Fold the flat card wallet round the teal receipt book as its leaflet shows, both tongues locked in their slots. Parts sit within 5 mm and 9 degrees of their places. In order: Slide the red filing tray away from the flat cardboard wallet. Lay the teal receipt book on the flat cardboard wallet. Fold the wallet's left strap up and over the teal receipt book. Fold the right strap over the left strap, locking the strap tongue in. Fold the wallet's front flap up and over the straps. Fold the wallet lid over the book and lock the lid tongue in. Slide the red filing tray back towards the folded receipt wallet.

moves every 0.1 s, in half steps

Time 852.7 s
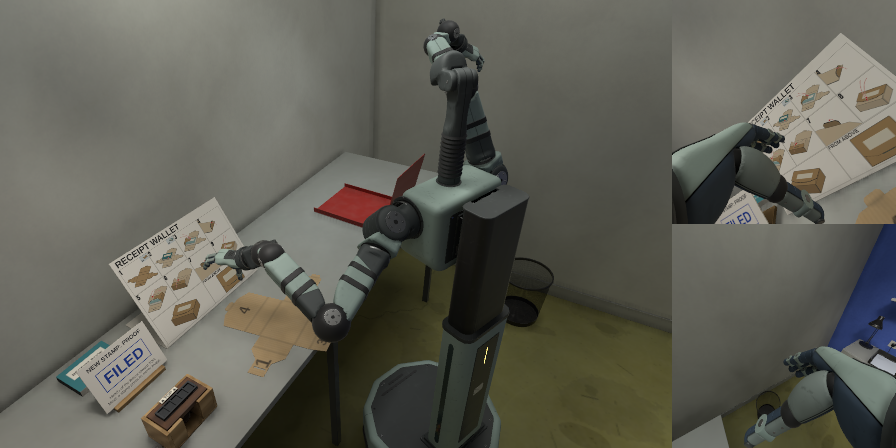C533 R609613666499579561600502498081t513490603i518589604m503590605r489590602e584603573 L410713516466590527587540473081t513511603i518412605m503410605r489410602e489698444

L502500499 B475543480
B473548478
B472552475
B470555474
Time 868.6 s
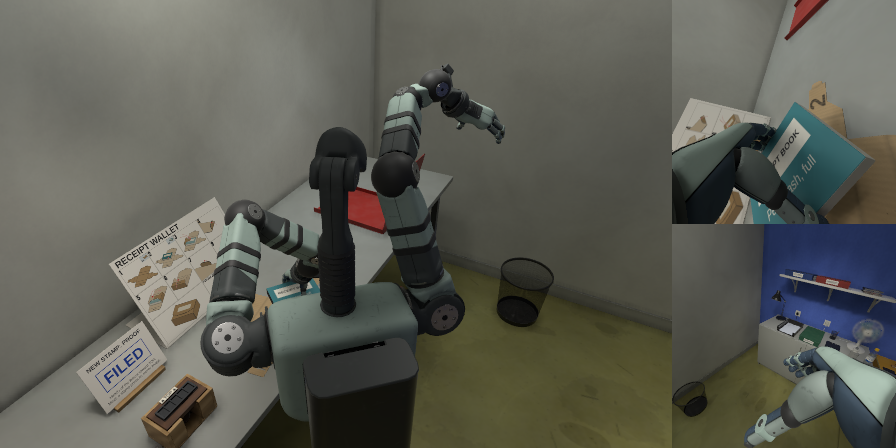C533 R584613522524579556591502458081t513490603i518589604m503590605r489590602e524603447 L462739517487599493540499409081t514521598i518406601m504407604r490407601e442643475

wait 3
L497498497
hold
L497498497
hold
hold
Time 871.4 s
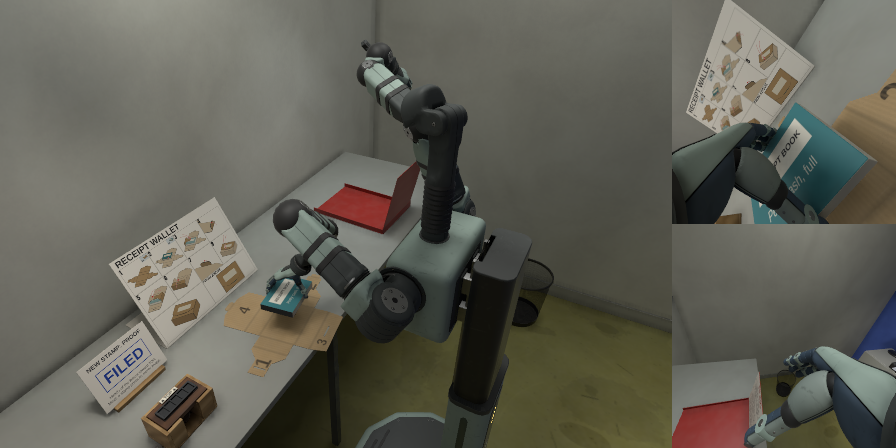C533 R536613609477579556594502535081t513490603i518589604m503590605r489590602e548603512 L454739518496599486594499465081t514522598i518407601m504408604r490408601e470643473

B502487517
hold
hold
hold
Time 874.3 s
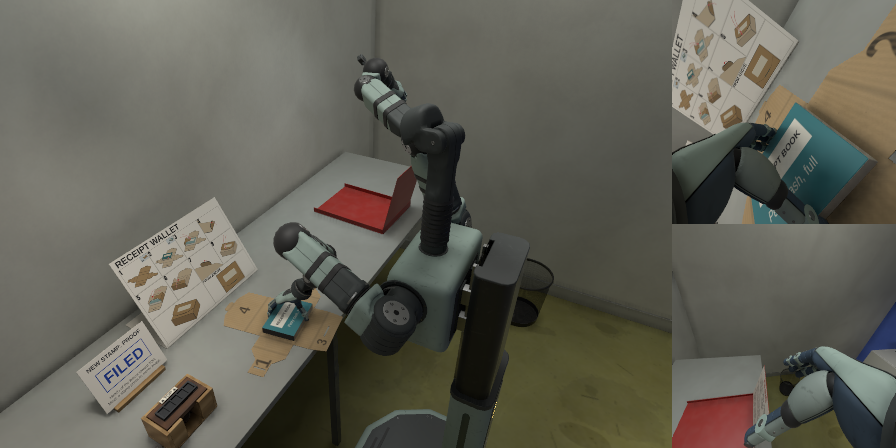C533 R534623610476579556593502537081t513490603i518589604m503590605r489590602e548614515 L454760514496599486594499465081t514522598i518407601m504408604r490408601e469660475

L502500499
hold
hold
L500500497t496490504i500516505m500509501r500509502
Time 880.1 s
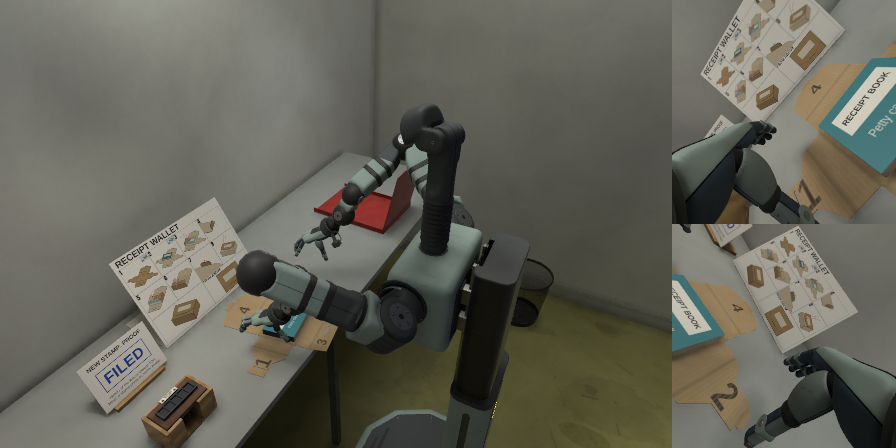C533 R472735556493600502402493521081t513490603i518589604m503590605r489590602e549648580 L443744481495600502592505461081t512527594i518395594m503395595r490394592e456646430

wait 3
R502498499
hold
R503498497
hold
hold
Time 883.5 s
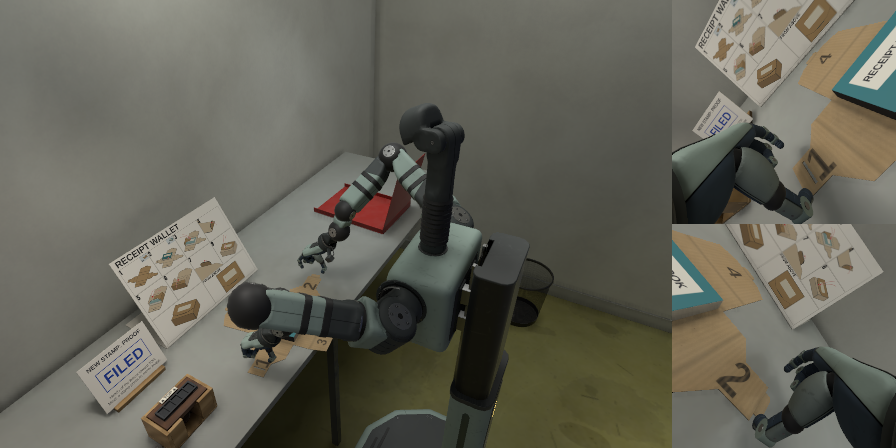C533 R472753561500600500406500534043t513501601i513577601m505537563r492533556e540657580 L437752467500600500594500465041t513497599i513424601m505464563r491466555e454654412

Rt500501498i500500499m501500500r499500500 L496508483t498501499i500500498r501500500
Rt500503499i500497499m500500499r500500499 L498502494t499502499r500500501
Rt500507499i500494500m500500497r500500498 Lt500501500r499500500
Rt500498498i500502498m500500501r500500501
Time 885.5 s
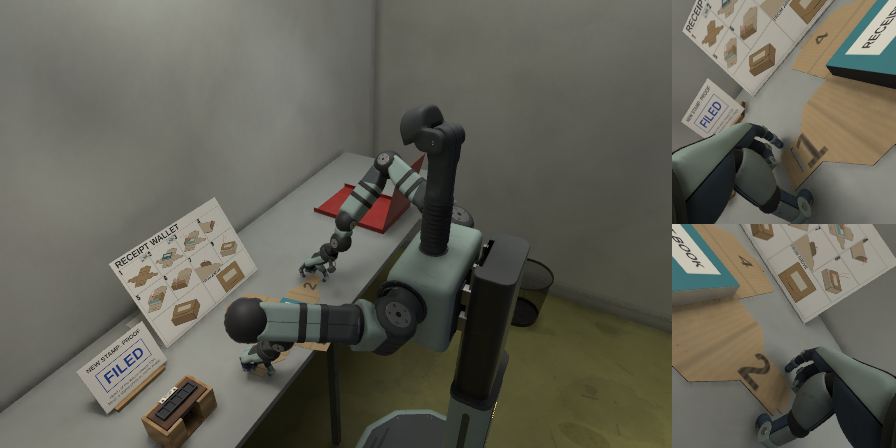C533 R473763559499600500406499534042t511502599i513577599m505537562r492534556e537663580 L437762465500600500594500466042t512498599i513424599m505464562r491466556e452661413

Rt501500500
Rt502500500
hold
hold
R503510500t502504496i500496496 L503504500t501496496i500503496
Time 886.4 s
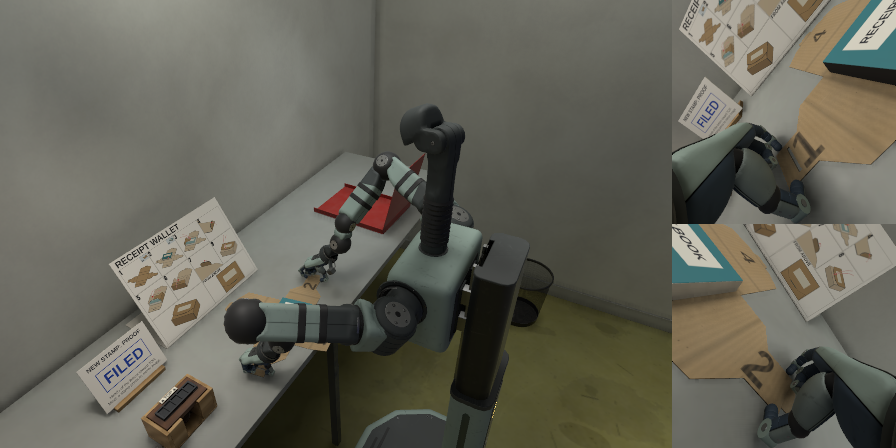C533 R473765560500600500406500534028t513511591i513567592m505537562r492534556e536665580 L436764465500600500594500466028t513488592i513432592m505464562r491466556e451662413

R504504499t500505499i501494498m500500497r500500498 L504502499t500499500i500503498m500500498r500500498
Rr500500497 L503504500t500499500i501504498m500500497
Rm500500497 L503506500t500497498i501505499r500500497
Ri501493499m500500497r500500498 Lt501496498i501506499m500500497
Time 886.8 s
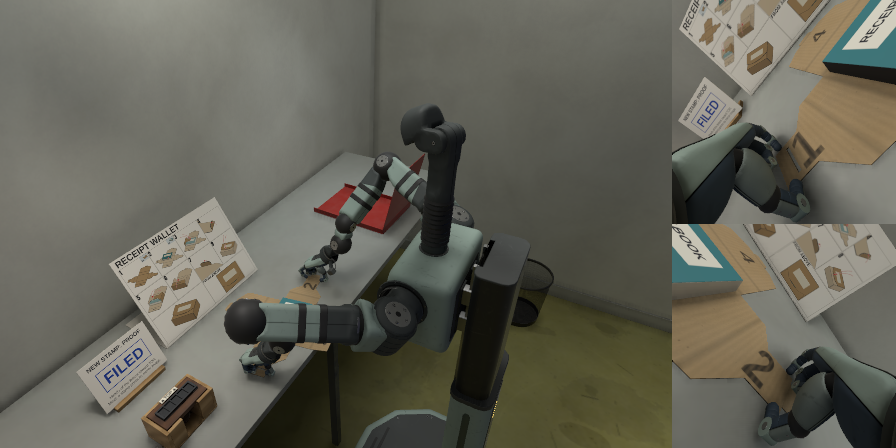C533 R473765560499600500406499534028t513512590i513568591m505537559r492534553e536665580 L437764465500600500594500466028t513489591i513432591m505463559r491466553e451663414

R502504499t500505499i501492498r500500498 Lr500500498
Rm500500497r500500498 Lm500500497r500500498
L500504500t501495499i501508499r500500498
Rm500500498r500500498
Rm500500498r500500498 Lm500500498r500499498
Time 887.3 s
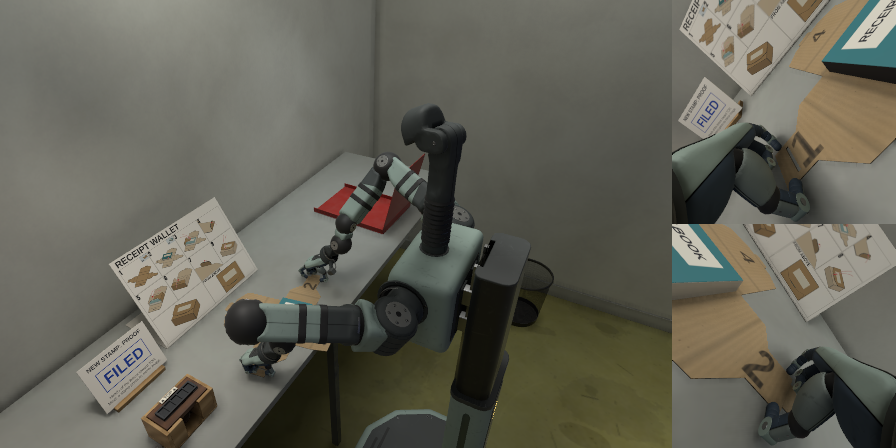C533 R473765560499600500406499534028t513512590i513568591m505537555r492534550e536665580 L437764465500600500594500466028t513488591i513432591m505463556r491466550e451663413

hold
Rm500501498r500501498
Rt500506499i501490498 Lt501493499i501510499m500499499r500499498
R502500499t501511498i502486496r500501499 L500500500t501491499i501512498r500499499
R503496500i502485496r500501500 L501496502t501490498
R510488502t501512498r500501500e511498507 L504488505500502500500t501489498i502513497
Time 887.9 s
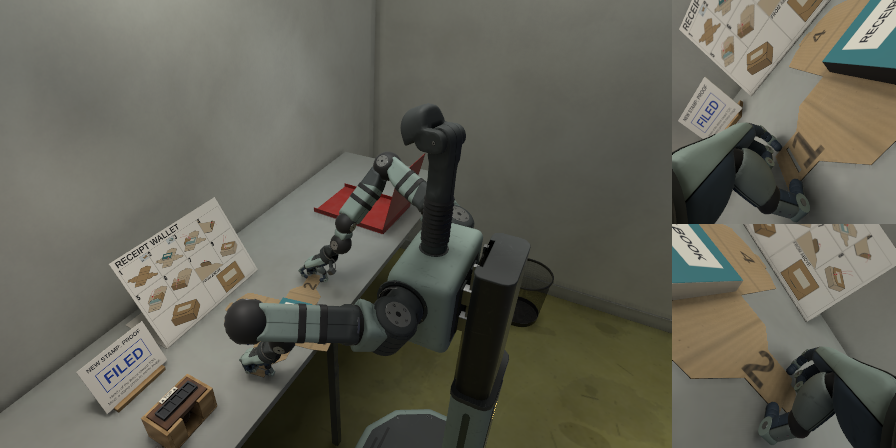C533 R473765560500600500406500534028t513512591i513568592m505538553r492535547e536665580 L437764465500600500594500466028t513488591i513433592m505462554r491464548e451662413

R519482505500502500500t501512497e519494510 L508482509500504500500t501488497i502513496
R537486510500508500500 L515484518500506500500t501487497
R553494516500510500500 L522492529500510500500
R559500518500512500500 L521498535500512500500
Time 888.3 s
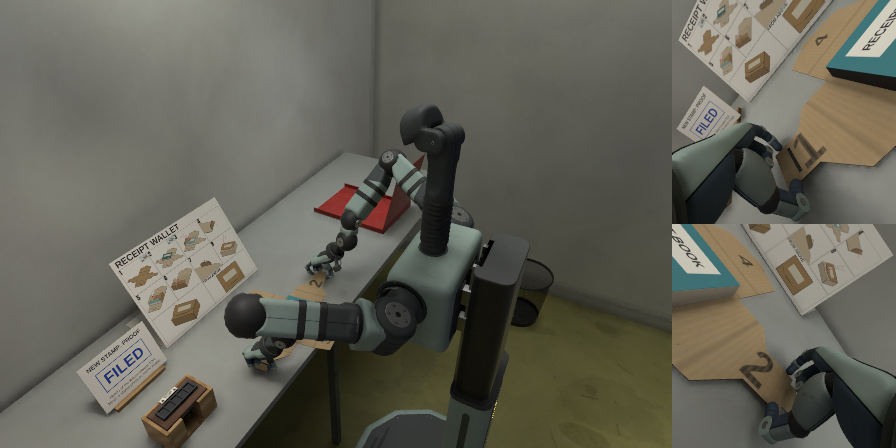C533 R480762562500600500407500538028t513512591i513568592m505538553r492536548e542663583 L439762469500600500592500461028t513488592i513433592m505462554r491464548e451660416

R557500518501512502500 L521500535500510500500
R543500511501510502500 L515500524500508500500
R526500507 L510500515
R513506503500502500500 L505508506e495514504
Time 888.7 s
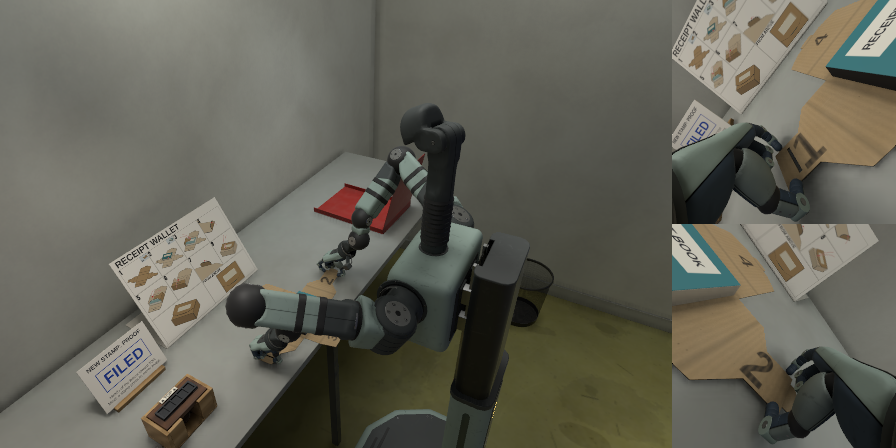C533 R489763565500600500410500544028t513513591i513568592m505538553r492536548e548663586 L442762475500600500590500456028t513488592i513433592m505462554r491464548e451660422

R506514501 L503514500e494520499
R502514499 L502512499e496514498
L502506499e497508500
R502504499 Le498504501
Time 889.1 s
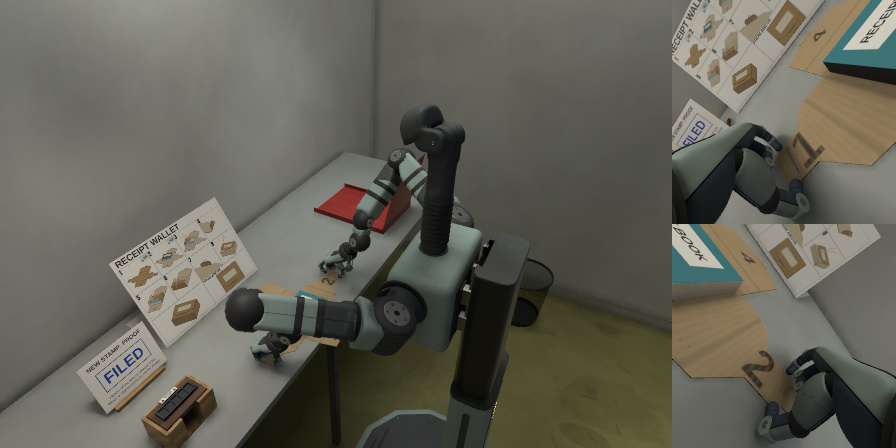C533 R489765565500600500410500544028t513513591i513568592m505538553r492536548e548664586 L442764475500600500590500456028t513488592i513433592m505462554r491464548e450663422

hold
hold
L503490500498500501500
L503478500495500504500
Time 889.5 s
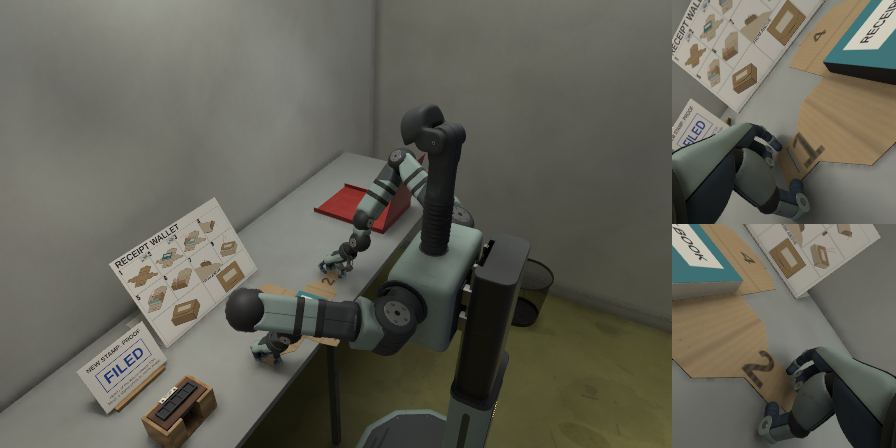C533 R489765565500600500410500544028t513513591i513568592m505538553r492536548e548664586 L442763475500600499590500456028t513488592i513433592m505462554r491464548e450662422

L505466503491500505500
L505460506487500506500
L507452512482500510500
L508448516478500511500t501489497i502512497m500500499r500499499
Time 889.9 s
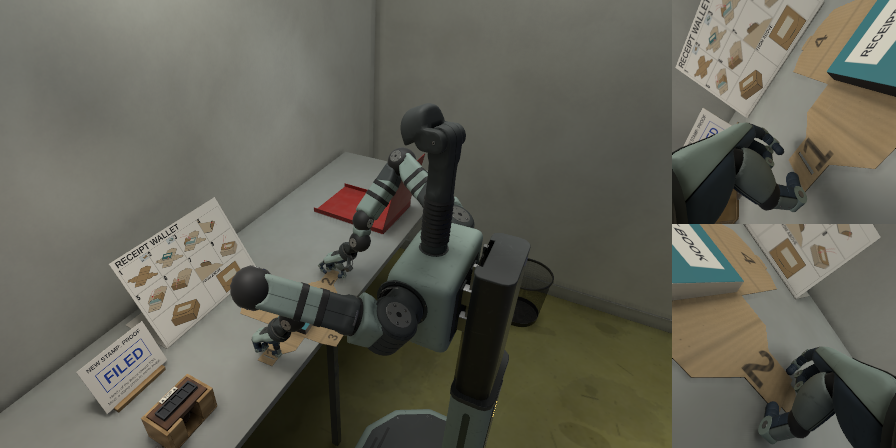C533 R489765565500600500410500544028t513513591i513568592m505538553r492536548e548664586 L443755476495599490590500456013t514479589i515443588m505462554r491464548e453654432

L512446524475500513500t500506501i499493503m500501509r500502508
L513450525475498513500r501503507
L510468518484498508500
L504488505494500502500r500500502
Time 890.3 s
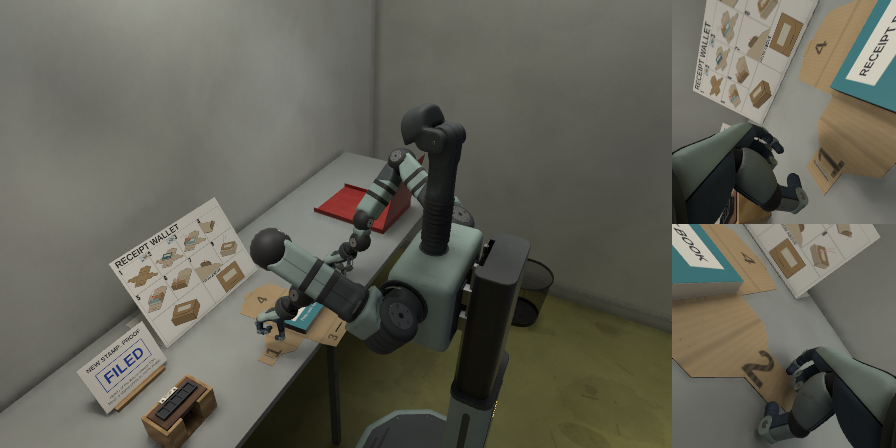C533 R489765565499600500410499544028t513513591i513568592m505538553r492536548e548664586 L445746480487596474590500456020t514483590i514437591m505464562r492467554e461645449

L500500497
hold
hold
R502500499
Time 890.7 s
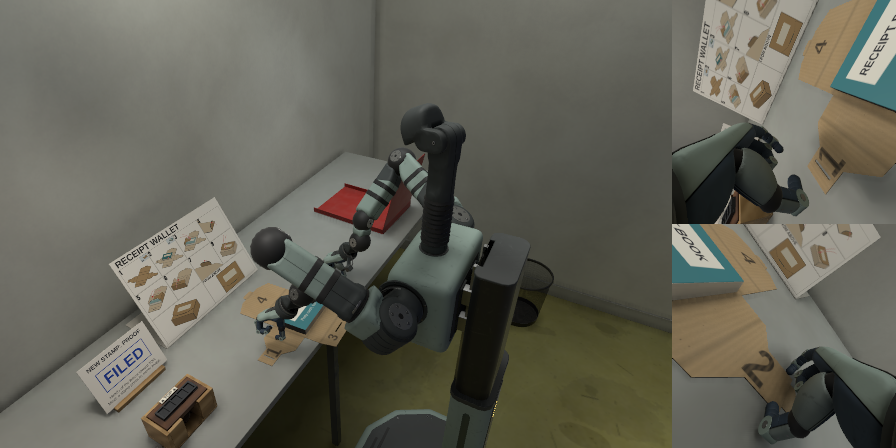C533 R489765565499600500410500544028t513513591i513568592m505538553r492536548e548664586 L445746480488596474590500456022t513484590i514437591m505463563r492466555e461645449

hold
hold
hold
hold
L497508490510500497500t500501500
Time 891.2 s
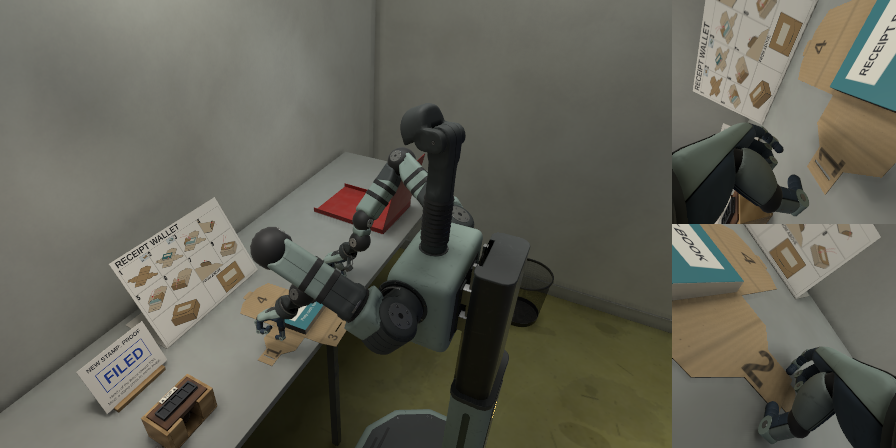C533 R489765565500600500410500544028t513513591i513568592m505538553r492536548e548664586 L445746480488596474590500456022t514484590i514437591m505463563r492466555e461645449

L493520482519500492500t499504500i499496500
L491528476524500488500t499508502i499493502
L491528476524500488500t499510506i499490506
L492526478524500488500t500508506i500491507
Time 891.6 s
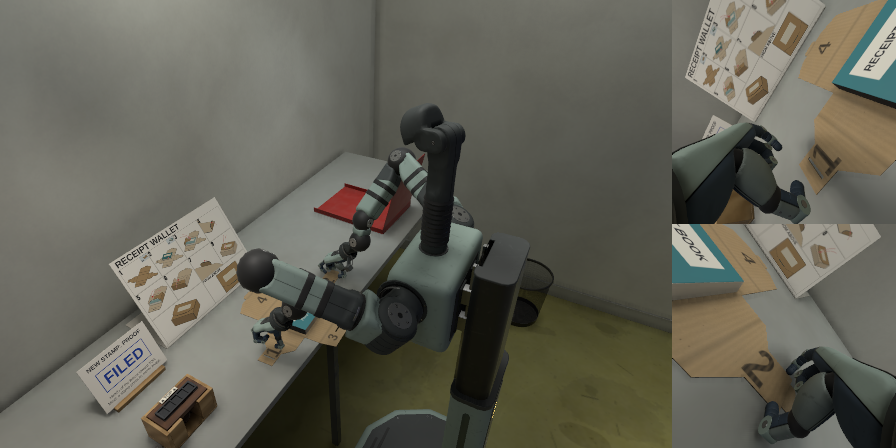C533 R489765565500600500410500544028t513513591i513568592m505538553r492536548e548664586 L443751476495599489590500456033t513492593i513429594m505463563r492466555e455650433

L493524480522500489500
L497514487515500493500t500503503i500498502
hold
hold
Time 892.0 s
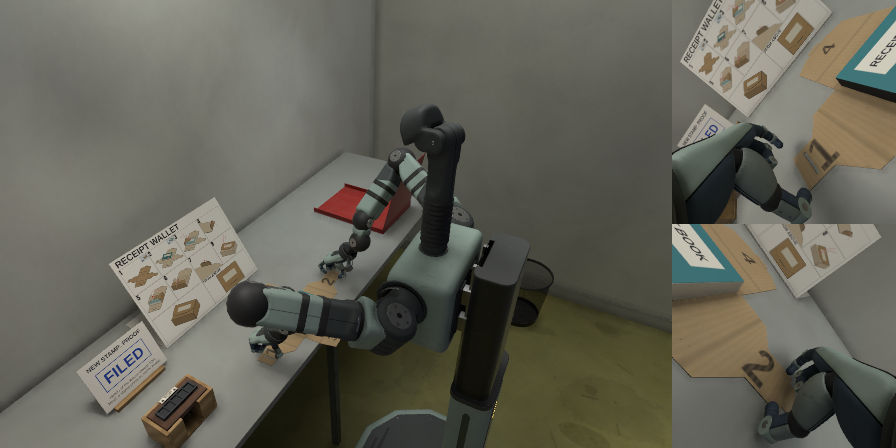C533 R489765565500600500410500544028t513513591i513568592m505538553r492536548e548664586 L442754474500600500590500456041t513497598i513424599m505463563r492466555e452656419

L501498502
hold
hold
L500516500
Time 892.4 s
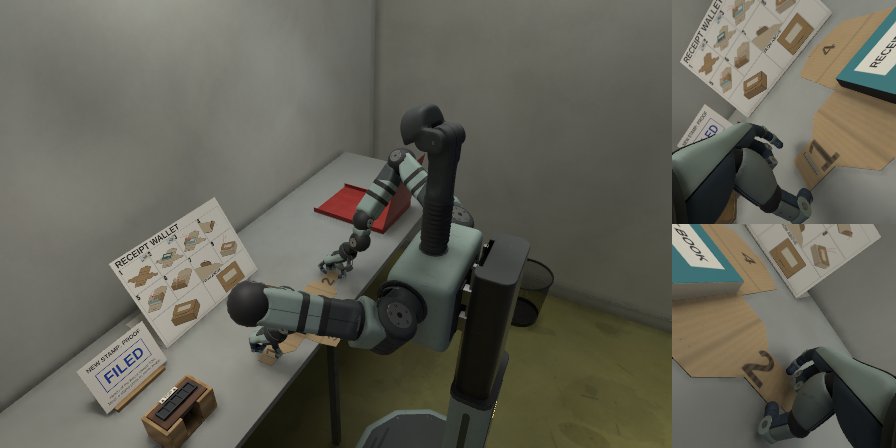C533 R489765565500600500410500544028t513513591i513568592m505538553r492536548e548664586 L442754474500600500590500456041t513497599i513424599m505463563r492466555e453656419

L500530500
L500534500
L500528500
L500522500
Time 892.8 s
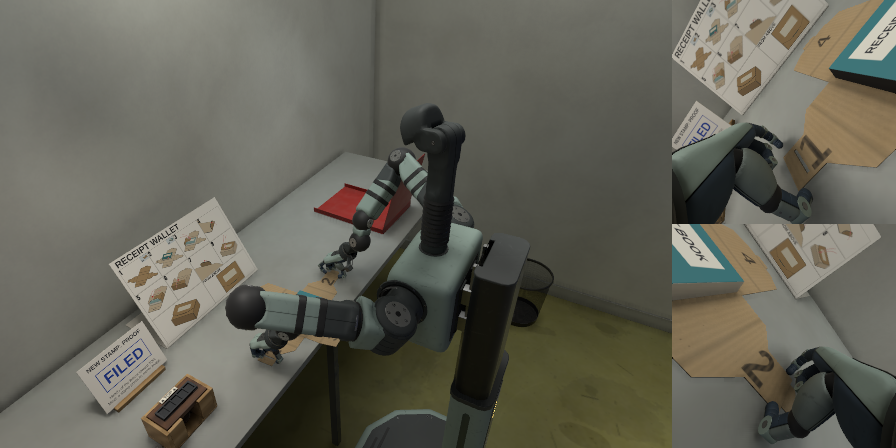C533 R489765565500600500410500544028t513513591i513568592m505538553r492536548e548664586 L442761475500600500590500456041t513497599i513424599m505463563r492466555e451660420

L500516500
L502508499
L503506497
R500500500
hold
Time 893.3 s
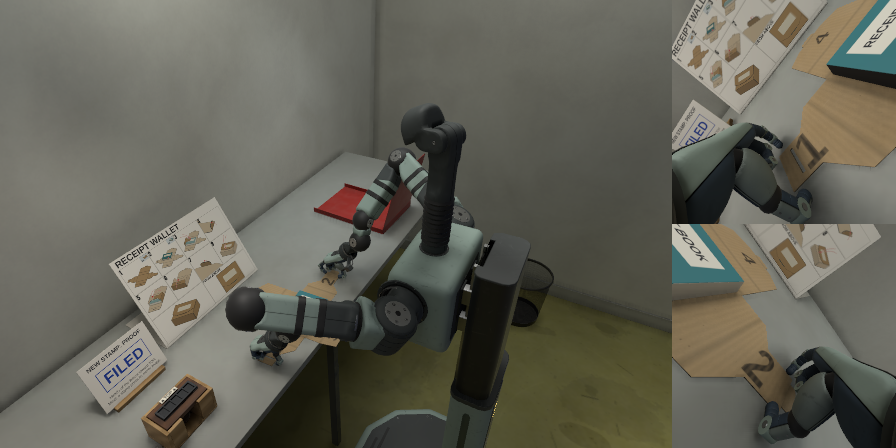C533 R489765565500600500410500544028t513513591i513568592m505538553r492536548e548664586 L442762475500600500590500456041t512498598i512423599m505463563r492466555e450661421

hold
L502508499t500497496i500504496
L502512499t501493492i501507492
L502512499t501490493i501510493
L502508499t501493498i500502499e496516495
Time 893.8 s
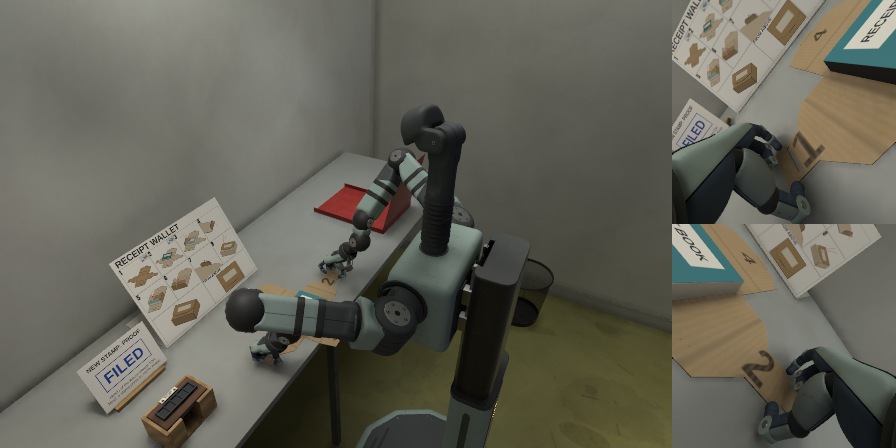C533 R489765565500600500410500544028t513513591i513568592m505538553r492536548e548664586 L442764475500600500590500456029t513489591i513432592m505463563r492466555e450663421

Rt499512496r500501499 L502504499t500498500i500503499m500500499e498512494
L503504497t500496499i500505499m500500497r500500498e499506498
L502506499500502500500
Li501506499m500500497r500500497
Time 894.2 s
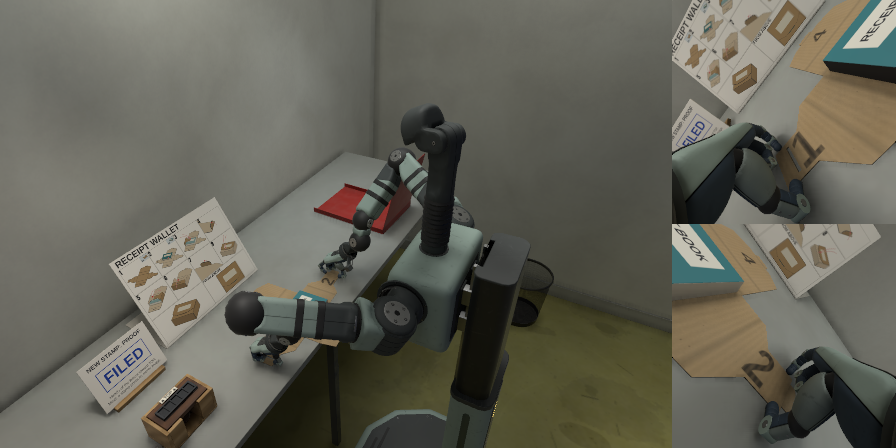C533 R489765565500600500410500544028t513513591i513569592m505538553r492537547e548664586 L442764475500600500589500455028t513489591i513433591m505463560r492466553e450664420

Lt500495499m500500497
Lr500500498
Lm500500498r500499498
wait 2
L502494499498500501500t500495499i501507499
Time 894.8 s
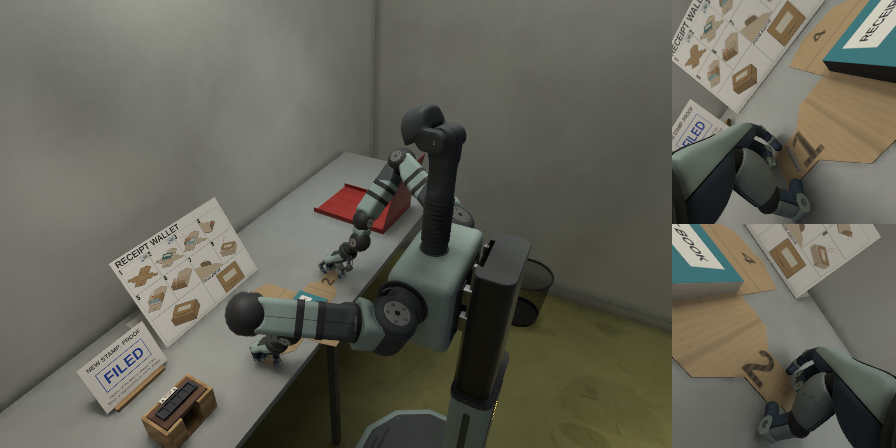C533 R489765565500600500410500544028t513513591i513569592m505538553r492537547e548664586 L442764475500600500589500455028t513488591i513432591m505463557r492465550e450664420

L503480500494500502500t500494499i501508499
L503468503493500504500t500493499i501509498
L505460506490500506500
L506452510484500508500t500492498i501510497m500500499r500500499
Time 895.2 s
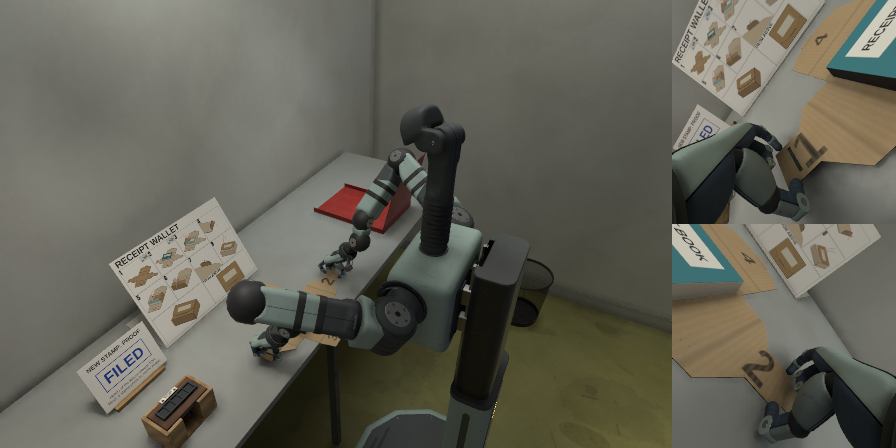C533 R489765565500600500410500544028t513513591i513569592m505538553r492537547e548664586 L442759475497600495589500455028t513488591i513433592m505463556r492465550e451658426

L508444516476500512500
L512442521475498513500t500490498i501511497r500499499
L515446527473498515500
L517450533473500515500t500489497i501512496m500499499r500499499
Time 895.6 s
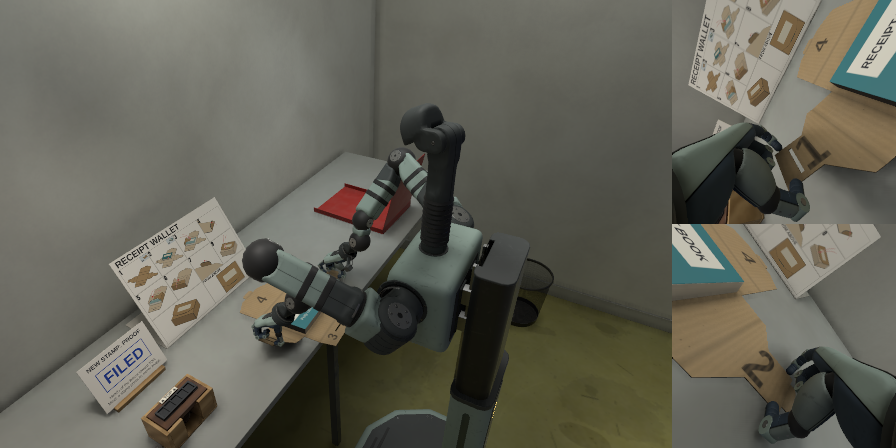C533 R489765565500600500410500544028t513513591i513569592m505538553r492537547e548664586 L444748479488597477590500456028t513488591i513433592m505463556r492465549e459647445

L520454536472500513500t501488497i502513496m500499498e567460598
L520460536476498512500e575462593
L518468534478500511500t501487497i502514496r500500499e574472579
L514480523485500507500e547488550
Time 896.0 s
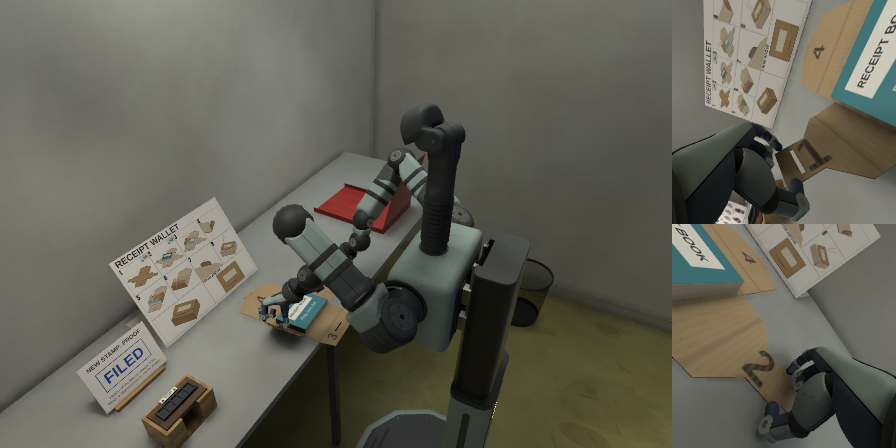C533 R489765565500600500410500544028t513513591i513569592m505538553r492537547e548664586 L447739486480589460590500455028t513488592i514433592m505462554r492464548e474639464

L508490509493500504500
L501494502
hold
hold
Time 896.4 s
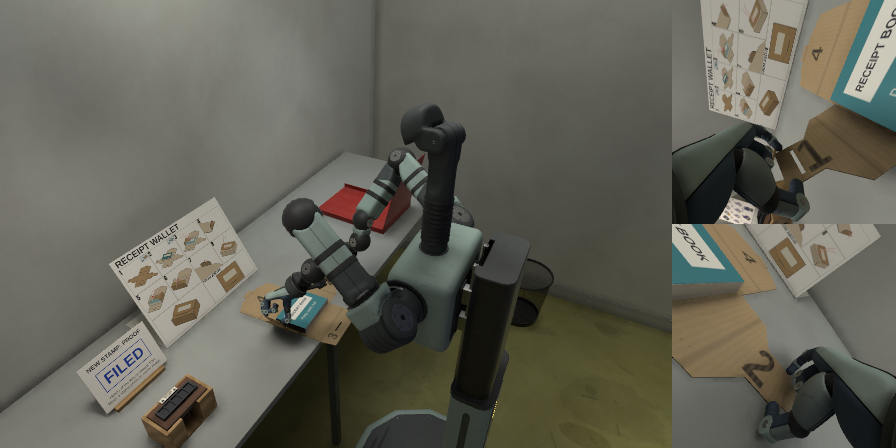C533 R489765565500600500410500544028t513513591i513569592m505538553r492537547e548664586 L448738488479588457590500455028t513488592i513433592m505462554r492464548e476639467

L502500499
L500502497t500490497i501511497m500500499r500500499
L495506488506500498500t500496499i500504499r500500499
L492512478512500495500t500501500i500499500m500500501r500500501
